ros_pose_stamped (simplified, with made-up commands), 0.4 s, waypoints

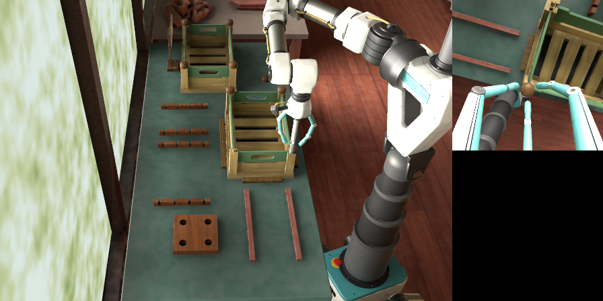R 278 -215 146, 0 0 -100, -55 -83 0, 44, tips 0 -29 200, 25 14 200, -25 15 199. Base. Camera 949 829 1328, -27 -65 -71, -93 36 2
pose: {position: {x: 0.2779, y: -0.2145, z: 0.1457}, orientation: {x: -0.957, y: 0.289, z: -0.001, w: 0.001}}
gripper: {position: 0.0443}
thumb: {thumb_x: 0.0000, thumb_y: -0.0286, thumb_z: 0.1998}
index: {index_x: 0.0245, index_y: 0.0142, index_z: 0.1996}
middle: {middle_x: -0.0247, middle_y: 0.0145, middle_z: 0.1994}
base: {forward: 0.0000, left: 0.0000, turn_left: 0.000}

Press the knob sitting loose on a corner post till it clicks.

pose: {position: {x: 0.2779, y: -0.2145, z: 0.1617}, orientation: {x: -0.956, y: 0.293, z: -0.004, w: -0.003}}
gripper: {position: 0.0437}
index: {index_x: 0.0247, index_y: 0.0142, index_z: 0.1996}
middle: {middle_x: -0.0247, middle_y: 0.0147, middle_z: 0.1994}
base: {forward: 0.0001, left: 0.0003, turn_left: 0.000}
